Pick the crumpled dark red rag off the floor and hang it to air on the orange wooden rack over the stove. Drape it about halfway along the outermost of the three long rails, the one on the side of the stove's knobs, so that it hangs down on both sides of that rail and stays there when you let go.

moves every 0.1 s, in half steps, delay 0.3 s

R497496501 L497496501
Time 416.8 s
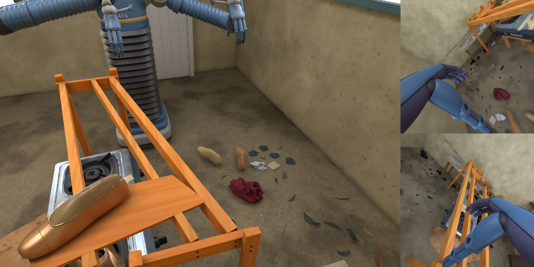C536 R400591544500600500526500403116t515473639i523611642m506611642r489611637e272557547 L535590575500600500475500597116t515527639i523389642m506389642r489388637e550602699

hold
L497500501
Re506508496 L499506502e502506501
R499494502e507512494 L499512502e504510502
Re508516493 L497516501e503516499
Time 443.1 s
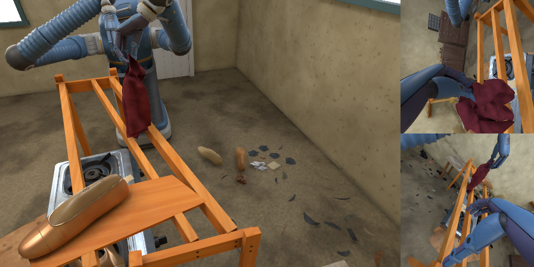C536 R399591544500600500526500403116t515473639i523611642m506611642r489611637e289592531 L436576450492589455597497477002t517470645i525451643m506454642r489457638e472595565

L497566501e522550501
L494568499e512556499
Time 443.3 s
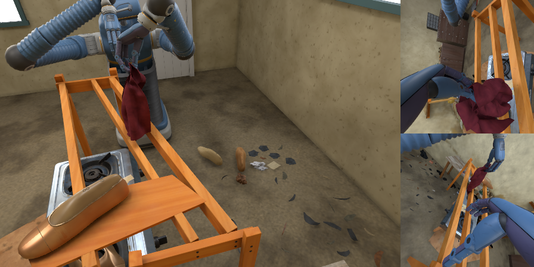C536 R399591544500600500525500403116t515473639i523611642m506611642r489611637e289592531 L436583450492589455597497477002t517470645i525451643m506454642r489457638e475601565

L496566500e509556500
L505566504
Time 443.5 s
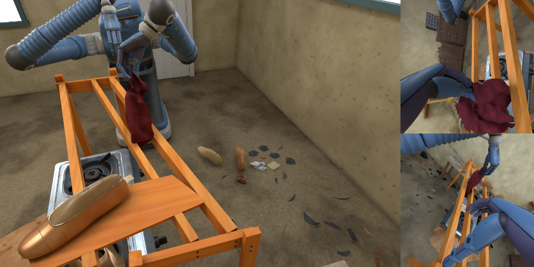C536 R399591544500600500525500403116t515473639i523611642m506611642r489611637e289592531 L436590450492589455597497477002t517470645i525451643m506454642r489458637e478606566

L515558511
L532540521
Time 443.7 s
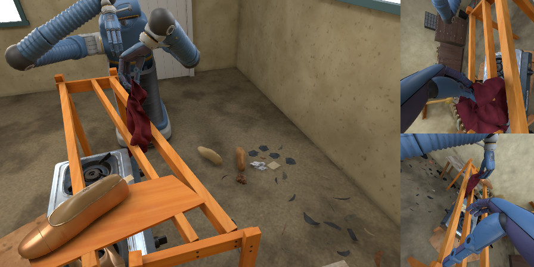C536 R399591544500600500525500403116t515473639i523611642m506611642r489611637e289592531 L435598449492589455597497477002t517470645i525451643m506454642r489458637e480613566

L546524530
L551516532
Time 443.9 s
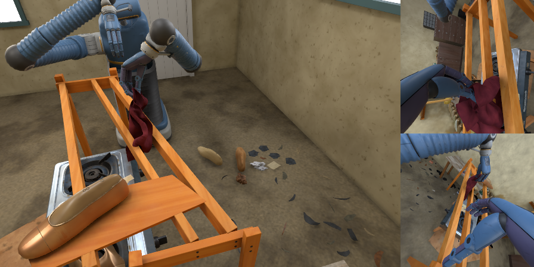C536 R399591544500600500526500403116t515473639i523611642m506611642r489611637e289592531 L436605450492589455597497477002t517470645i525451643m506454642r489458637e483619567

L551520532
L547528531
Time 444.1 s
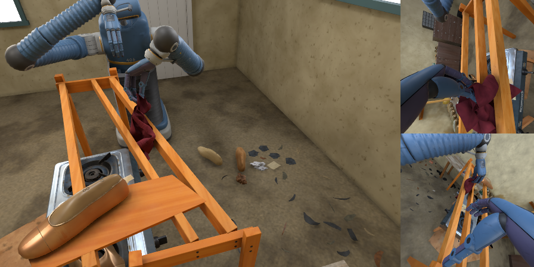C536 R399591544500600500526500403116t515473639i523611642m506611642r489611637e289592531 L440610452492589455597498477002t517470645i525451643m506454642r489458637e488623570

L543536526
L537544524e532538521
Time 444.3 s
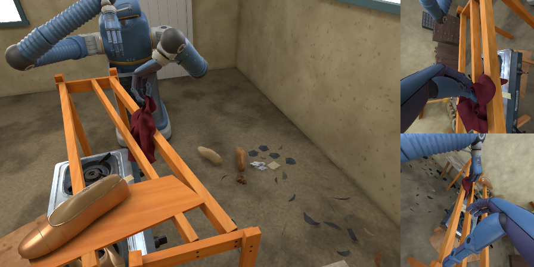C536 R399591544500600500525500403116t515473639i523611642m506611642r489611637e289592531 L445612456491589455597498477002t517470645i525451643m506454642r489458637e493627572

L530548521
L520550514
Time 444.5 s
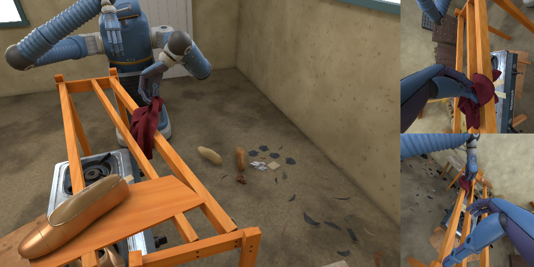C536 R399591544500600500525500403116t515473639i523611642m506611642r489611637e289592531 L450616459491589455597498477002t517470645i525451643m506454642r489458637e497631575

L508552506
L499546502
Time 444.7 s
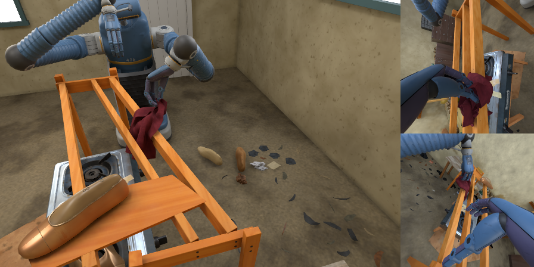C536 R399591544500600500525500403116t515473639i523611642m506611642r489611637e289592531 L454621461491589455597498477002t517470645i525451643m506454642r489458637e501636578

L496536500
L496518500
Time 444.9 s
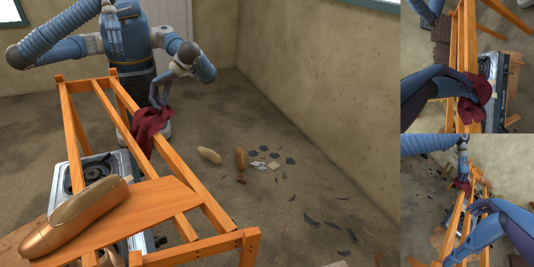C536 R399591544500600500525500403116t515473639i523611642m506611642r489611637e289592531 L456627462491589455597498477002t517470645i525451643m506454642r489458637e502640579

hold
hold
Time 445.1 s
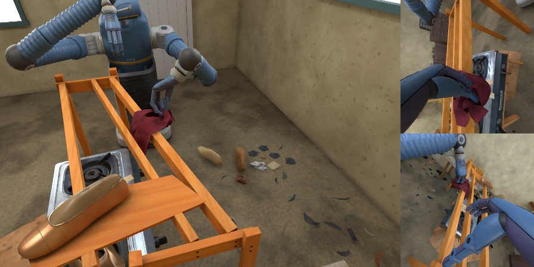C536 R399591544500600500525500403116t515473639i523611642m506611642r489611637e289592531 L456632462491589455597498477002t517470645i525451643m506454642r489458637e502643580

L499496502
hold
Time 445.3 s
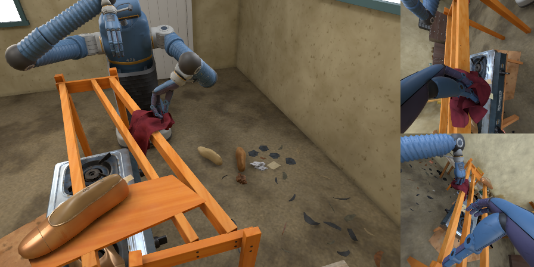C536 R399591544500600500526500403116t515473639i523611642m506611642r489611637e289592531 L455634462491589455597498477002t517470645i525451643m506454642r489458637e502643580

hold
hold
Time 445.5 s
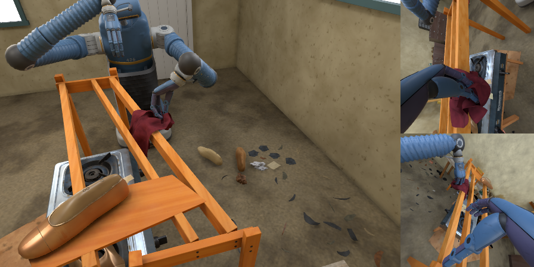C536 R399591544500600500526500403116t515473639i523611642m506611642r489611637e289592531 L455634462491589455597498477002t517470645i525451643m506454642r489458637e502643580

hold
hold
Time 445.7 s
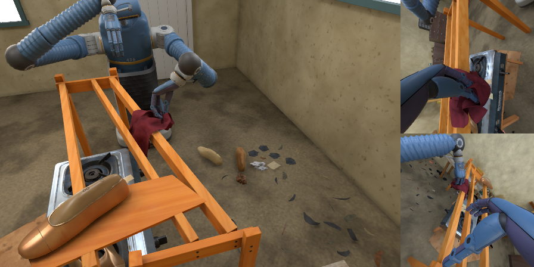C536 R399591544500600500525500403116t515473639i523611642m506611642r489611637e289592531 L455634462491589455597498477002t517470645i525451643m506454642r489458637e502643580

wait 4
Lt501460492i493522488m499511494r501504498
Lt500476497i496511493m500502497r500495499
Lt498500500i499493497m501488499r500487500
Lt498513500i499483499m501486499r500483500
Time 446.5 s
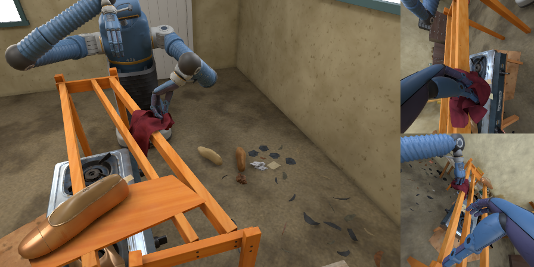C536 R399591544500600500525500403116t515473639i523611642m506611642r489611637e289592531 L455634462491589455597498477002t517470645i525451643m505454642r489458637e502643580

Lt498518500i499483500m500483500r500479500
Lt499516500i499487501r500488500
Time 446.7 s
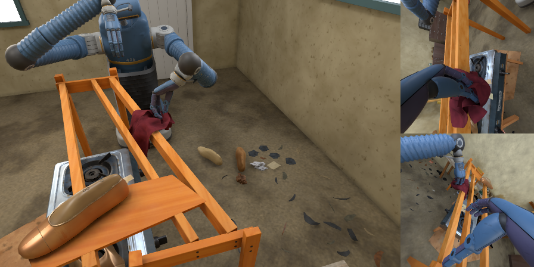C536 R399591544500600500525500403116t515473639i523611642m506611642r489611637e289592531 L455634462491589455597498477004t517468645i524448643m506449642r489452637e502643580

Lt500505500i499496500m500494501r500493500
Li500501500m500499500r500499500
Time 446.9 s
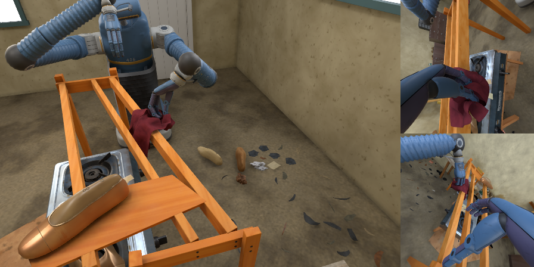C536 R399591544500600500525500403116t515473639i523611642m506611642r489611637e289592531 L455634462491589455597498477026t515479645i524436642m506439642r489439637e502643580

L500490504t500502500i500498500m500497500r500496500
L504476515t500506499i500494500m500493500r500493500
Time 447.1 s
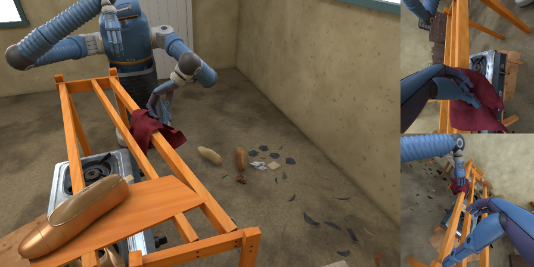C536 R399591544500600500525500403116t515473639i523611642m506611642r489611637e289592531 L455634462491589455597498477038t515485645i523432642m506433642r489433637e502643580

L511460525t500510499i500490500m500490500r500490500
L515452529t500509499i500491500m500491500r500491500
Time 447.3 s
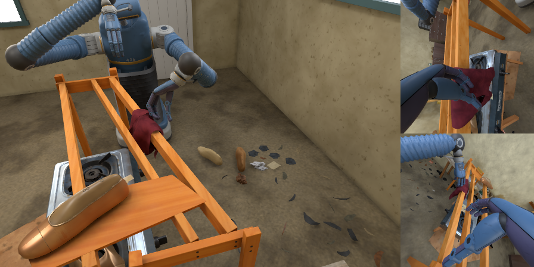C536 R399591544500600500525500403116t515473639i523611642m506611642r489611637e289592531 L455634462491589455597498477037t515485645i523432642m506433642r489432637e502643580

L519450531t500506499
L522452532e520482509
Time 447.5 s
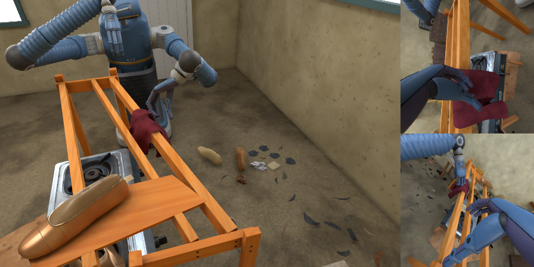C536 R399591544500600500526500403116t515473639i523611642m506611642r489611637e289592531 L457630464491589455597498476049t515490644i523426642m506426642r489426637e503642581

L530448536
L542442543
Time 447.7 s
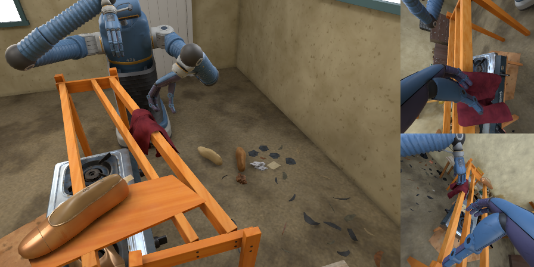C536 R399591544500600500525500403116t515473639i523611642m506611642r489611637e289592531 L459625468491589455597498477058t515495644i523421642m506422642r489421637e505641582

L551440548
L554438549
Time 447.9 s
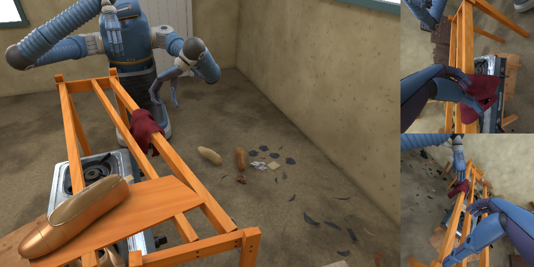C536 R399591544500600500525500403116t515473639i523611642m506611642r489611637e289592531 L462620471491589455597498477059t515495643i523421642m506421642r489421637e509638584

L552440550
L547444546
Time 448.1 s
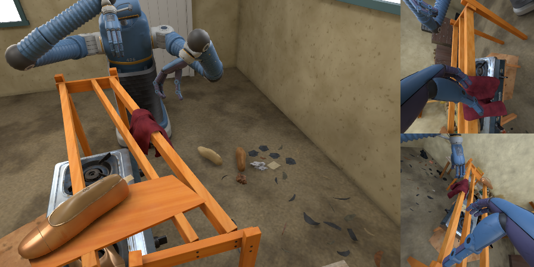C536 R399591544500600500525500403116t515473639i523611642m506611642r489611637e289592531 L467614476491589455597498477059t515495643i523421642m506421642r489421637e512636586

L540452538e535468525
L532460530e537462526
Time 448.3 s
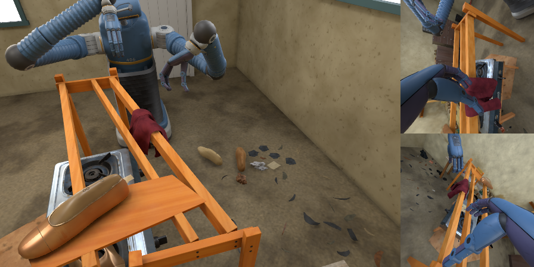C536 R399591544500600500525500403116t515473639i523611642m506611642r489611637e289592531 L473608482491589455597498477059t515495643i523421642m506421642r489421637e516634589

L524468524e523476517
L509484513e506494505
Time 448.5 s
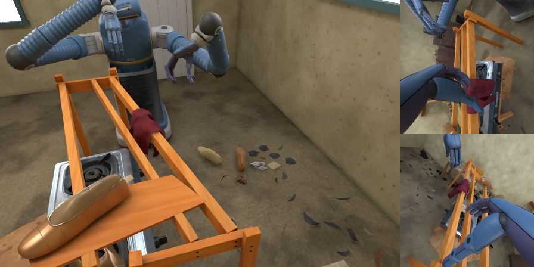C536 R399591544500600500525500403116t515473639i523611642m506611642r489611637e289592531 L478603486491589455597498476059t515495643i523421642m506421642r489421637e520631591

hold
hold
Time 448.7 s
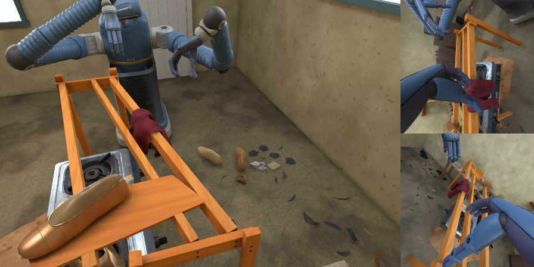C536 R399591544500600500525500403116t515473639i523611642m506611642r489611637e289592531 L481599488491589455597498477059t515495643i523421642m506421642r489421637e523627594

L497494501
hold
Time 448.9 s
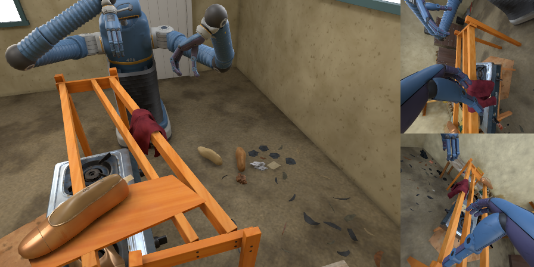C536 R399591544500600500525500403116t515473639i523611642m506611642r489611637e289592531 L481599489491589455597498476059t515495643i523421642m506421642r489421637e523627594

hold
L496496500
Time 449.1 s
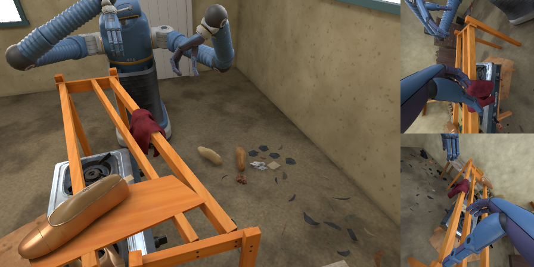C536 R400591544500600500526500403116t515473639i523611642m506611642r489611637e289592531 L481599489491589455597498477059t515495643i523421642m506421642r489421637e523627594

hold
hold
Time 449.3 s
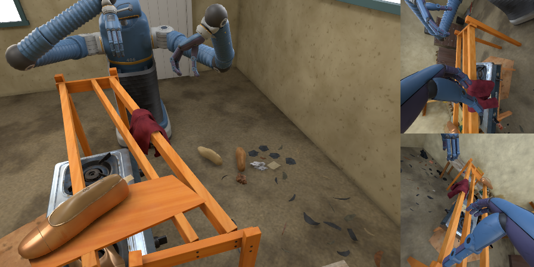C536 R400591544500600500526500403116t515473639i523611642m506611642r489611637e289592531 L481599489491589455597498477059t515495643i523421642m506421642r489421637e523627594

L497494503
hold
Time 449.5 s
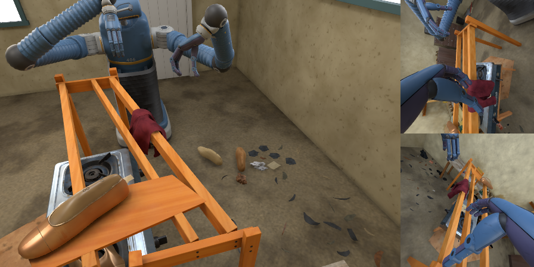C536 R399591544500600500525500403116t515473639i523611642m506611642r489611637e289592531 L481599489491589455597498476059t515495643i523421642m506421642r489421637e523627594

hold
hold
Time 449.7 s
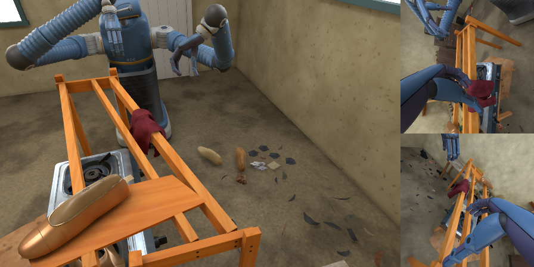C536 R399591544500600500525500403116t515473639i523611642m506611642r489611637e289592531 L481599489491589455597498477059t515495643i523421642m506421642r489421637e523627594

hold
hold
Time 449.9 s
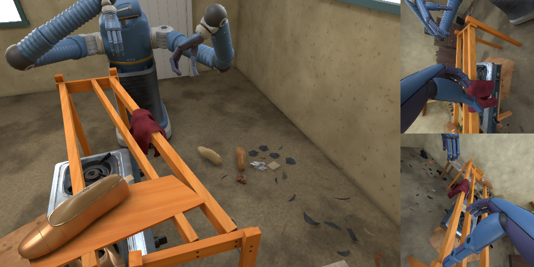C536 R399591544500600500525500403116t515473639i523611642m506611642r489611637e289592531 L481599489491589455597498477059t515495643i523421642m506421642r489421637e523627594

hold
hold
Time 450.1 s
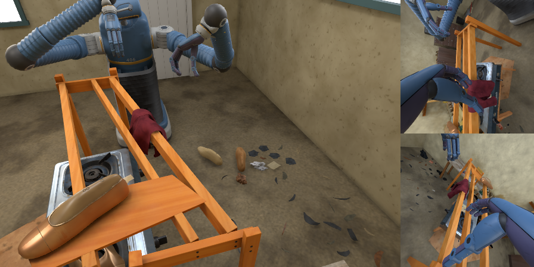C536 R399591544500600500525500403116t515473639i523611642m506611642r489611637e289592531 L481599489491589455597498477059t515495643i523421642m506421642r489421637e523627594

hold
hold
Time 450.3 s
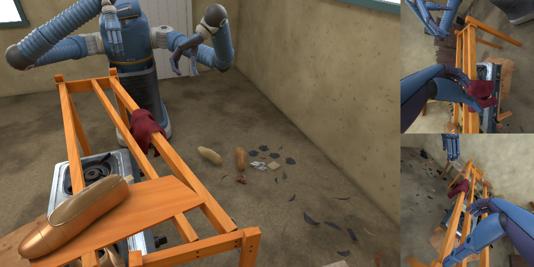C536 R399591544500600500525500403116t515473639i523611642m506611642r489611637e289592531 L481599489491589455597498477059t515495643i523421642m506421642r489421637e523627594

hold
hold
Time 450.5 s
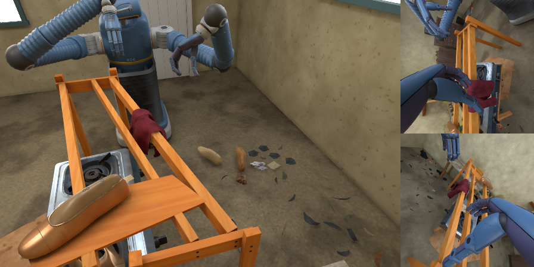C536 R399591544500600500525500403116t515473639i523611642m506611642r489611637e289592531 L481599489491589455597498477059t515495643i523421642m506421642r489421637e523627594

hold
hold
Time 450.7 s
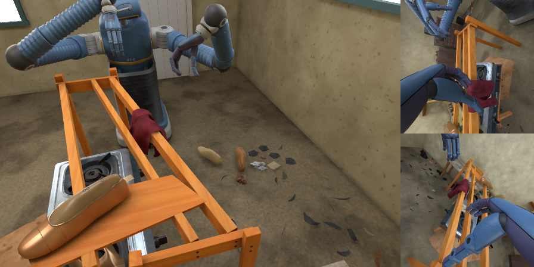C536 R399591544500600500525500403116t515473639i523611642m506611642r489611637e289592531 L481599489491589455597498477059t515495643i523421642m506421642r489421637e523627594

done
